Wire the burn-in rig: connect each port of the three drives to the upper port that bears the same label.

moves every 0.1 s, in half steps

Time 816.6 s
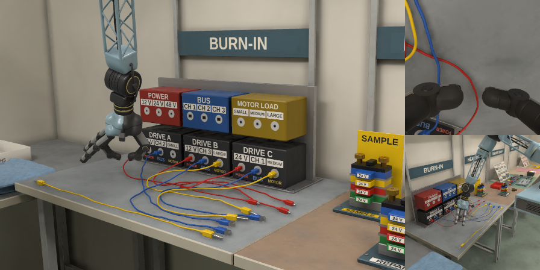C512 R432605654490594534401492493019t500478658i530624657m500521660r470624657e437436580

R386502492500462502500
R386504492500460502500
R386504492502460502500
R386504492502460502500
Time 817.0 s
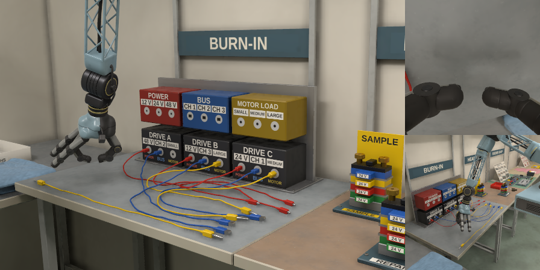C512 R408606652480593530407491465019t500478658i530624657m500521660r470624657e434435585

R386502492500460502500
R386504492500460502500
R392506491500464502500
R400508494502466502500
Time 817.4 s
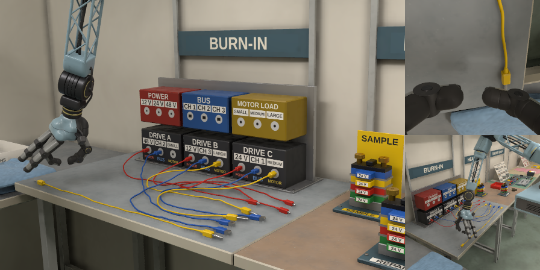C512 R385607650472593525420491441019t500478658i530624657m500521660r470624657e428436593

R414514494500470502500
R433522495500476502500
R457528496500486502500
R478528499500492500500
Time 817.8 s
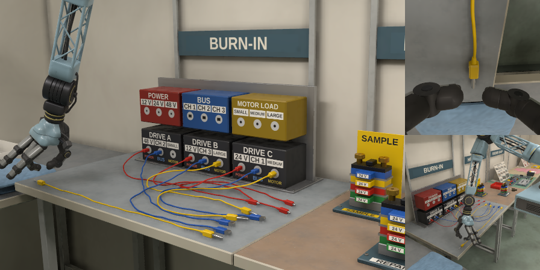C512 R370611649467592520431491428019t500478658i530624657m500521660r470624657e423440601

R492518499
hold
hold
hold
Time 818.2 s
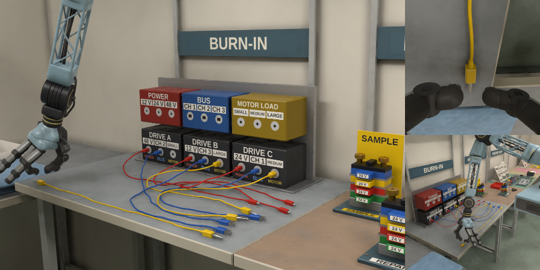C512 R369613649467592519432491427019t500478658i530624657m500521660r470624657e422442603

hold
R500512500
R500526498500498500500
R500536498
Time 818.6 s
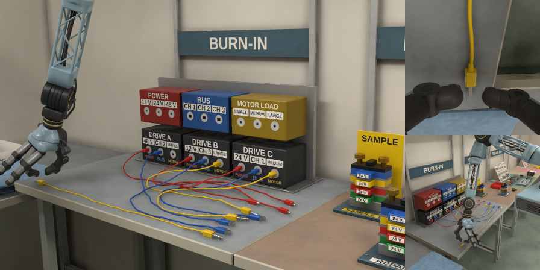C512 R369616649467592519433491427019t500478658i530624657m500521660r470624657e423444604

R500538498
R500532500
R500522500
R500512500
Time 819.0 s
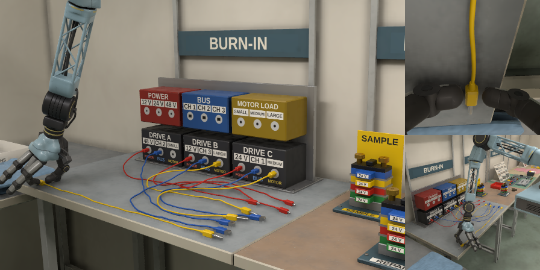C512 R369622649467592519433491426019t500478658i530624657m500521660r470624657e423450606

hold
R500502498500498500500t500499501
hold
hold
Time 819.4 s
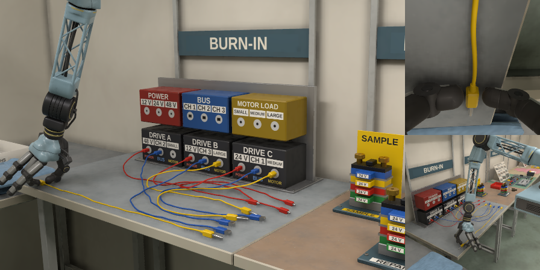C512 R369622649467592519433492426019t500478657i530624657m500521660r470624657e423450606

Rt500500501m500498500
Rt500504501m500495500
hold
Rm500495500
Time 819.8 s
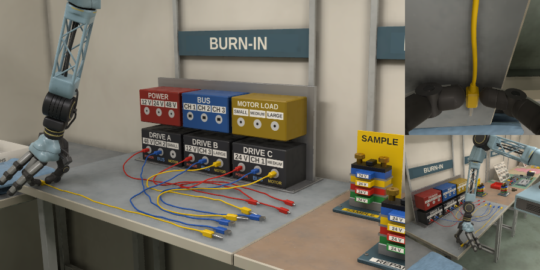C512 R369622649467592519433492426015t500480657i530624657m500518660r470624657e423450606

Rt500503500m500495500
Rt500501499i500499501m500494497r500499501
Rt500508495i500494505m500484490r500494505
Rt500515490i500493506m500475482r500493506
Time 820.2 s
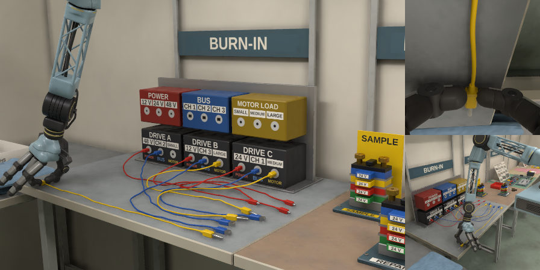C512 R369623649467592519433491426008t500482657i530621660m500514659r470621660e423450606

Ri500492506r500492506
Rt500513494i500492506m500480489r500492506
Rt500509496i500492506m500485492r500492506
Rt500507497i500492505m500488494r500492505
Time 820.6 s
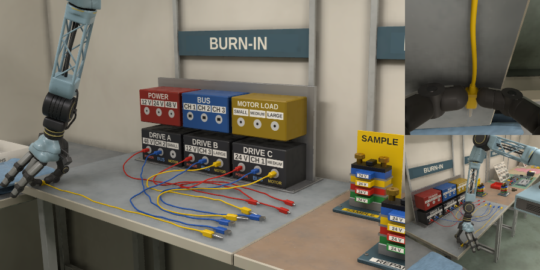C512 R369623649467592519433491426008t500483656i530612667m500514659r470612667e423451606

Ri500492505r500492505
Ri500508494r500509493
Ri500515489r500516488
Ri500515489r500516488
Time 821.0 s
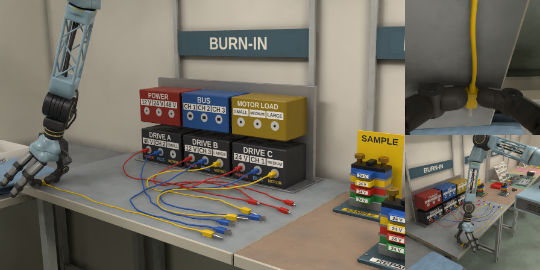C512 R369623648467592519433491426008t500483657i530618662m500514659r470619661e423451606

Ri500510492r500510492
Ri500506495
hold
hold
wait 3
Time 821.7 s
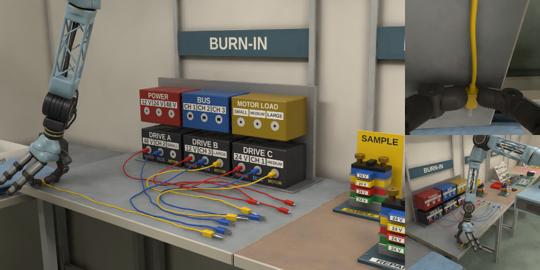C512 R369623649467592519433491426008t500483657i530627655m500514659r470626656e423451606

R502482502500502500500
R508460503500506500500
R525442507500514500500
R544438508500522502500
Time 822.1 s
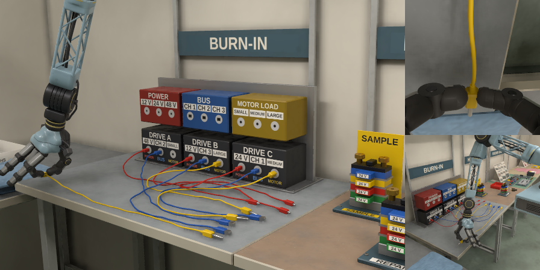C512 R372614650469593521428492431008t500483657i530627655m500514659r470626656e423444603

R561444516500530502500
R569458517500536500500
R571472520502538500500
R571480520502538500500
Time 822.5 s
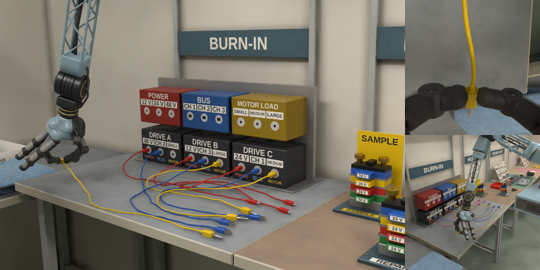C512 R386606654474592529413491451008t500483657i530627655m500514659r470626656e426435595

R575486518500538500500
R575488520500538500500
R572492522502538498500
R571494520502538498500
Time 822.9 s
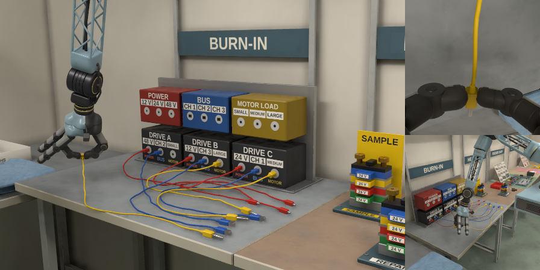C512 R402604658483592535403492476008t500483657i530627655m500514659r470626656e427433592

R571496520500538498500
R573498520500538500500
R571500520500538500500
R573500520502540498500
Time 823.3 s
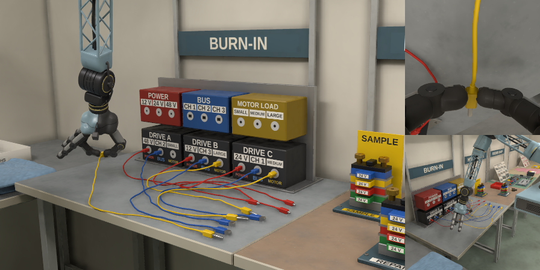C512 R417604662493592538400491504008t500483657i530627655m500514659r470626656e427432592

R570502521502538498500
R572504522500538498500
R571506520500538498500
R572508522500538498500
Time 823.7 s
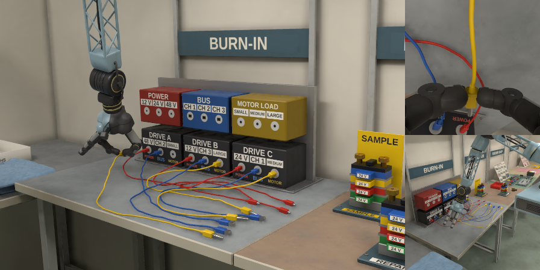C512 R432605667505592538405492531008t500483657i530627655m500514659r470626656e423433597

R570514521500538498500
R571518520500538498500
R570520525500536498500
R568520527500532498500
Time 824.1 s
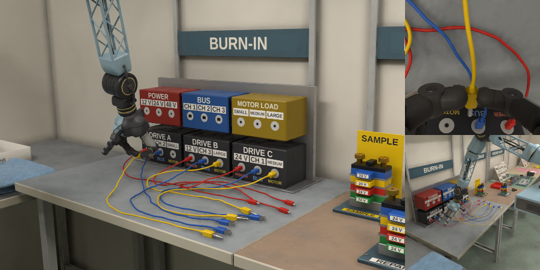C512 R447609672515592535417492555008t500483657i530627655m500514659r470626656e419437604

R561522530500526498500
R553520531500520498500
R540514529500512498500
R525510523
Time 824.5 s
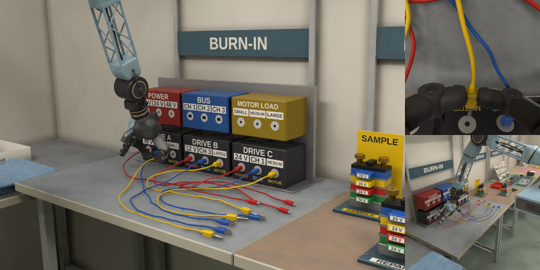C512 R457612677519592533424493564008t500483657i530627655m500514659r470626656e416444610

R514504512
hold
hold
hold
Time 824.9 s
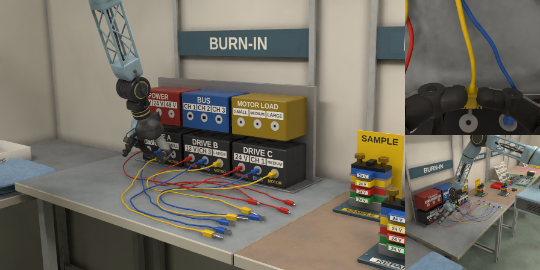C512 R459613679520592533424493565008t500483657i530627655m500514659r470626656e416446611

R500500500
hold
R505500505
R512498512500502502500
R514498516
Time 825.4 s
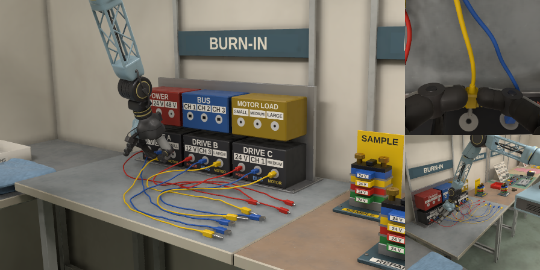C512 R460613680519592533424493565008t500483657i530627655m500514659r470626656e416446611

R516498516
R514500516
R514500516
R514500516500498500500
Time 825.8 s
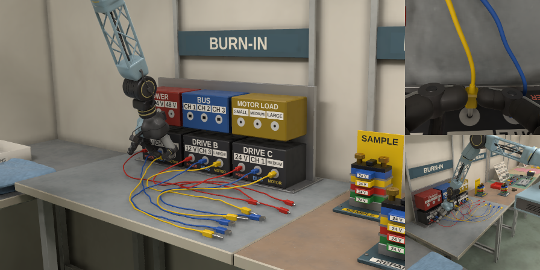C512 R463613684519592533424493565008t500483657i530627655m500514659r470626656e417448611

R516498514
R516498514500496500500
R514500512e502510502
R512500511e497506505
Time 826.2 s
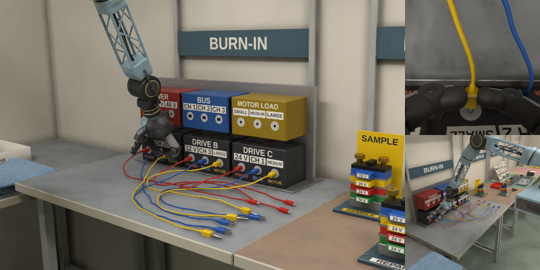C512 R466613686518593533423493563008t500483657i530627655m500514659r470626656e418451611

hold
hold
hold
hold
R500498500t500496501i500498502m500506501r500499501
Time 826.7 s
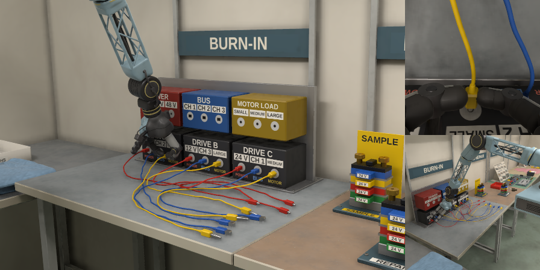C512 R466613686518593533423493563008t500483657i530627655m500514659r470626656e417451612

R500498498500498500500t500495502m500507502
R495500493496496503500t500494502m500507501
R490500487495494507500t500497501m500503500
R488502486495494507500t500499500m500499500
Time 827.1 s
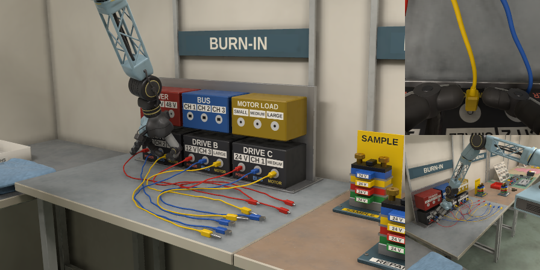C512 R465613685517593532422493562019t500478658i530625657m500521660r470625656e418450611

R490504487495496507500t500501500
R495504493497498505500
hold
R500500498
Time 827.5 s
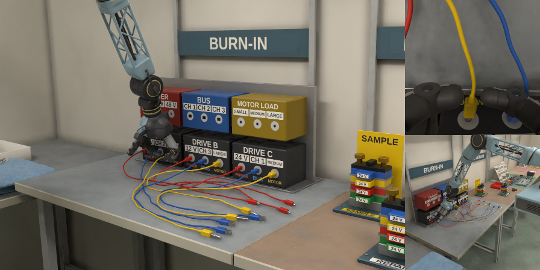C512 R463614683512595530421491560017t500478658i530625657m500519660r470625656e419450610

hold
hold
hold
Rt500503500m500496500
Rt500505500m500495500
